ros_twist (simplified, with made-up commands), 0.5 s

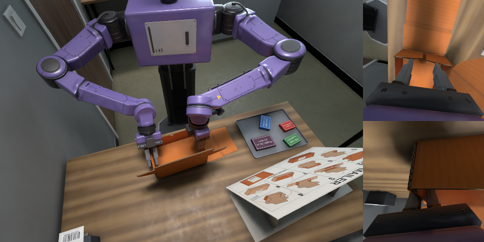R 544 -106 886, 64 6 -76, -28 94 -17, 17. L 476 82 921, 1 0 -100, 96 28 1, 51. Base. Camera 839 37 1579, -57 -2 -82, 3 100 -5

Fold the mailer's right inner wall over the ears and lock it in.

right_twist: {linear: {x: 0.001, y: 0.001, z: -0.048}, angular: {x: 0.00, y: 0.00, z: 0.01}}
right_gripper: {position: 0.017}
left_twist: {linear: {x: -0.011, y: 0.032, z: 0.052}, angular: {x: -0.03, y: 0.02, z: 0.94}}
left_gripper: {position: 0.051}
cmd_vel: {linear: {x: 0.000, y: 0.000}, angular: {z: 0.000}}
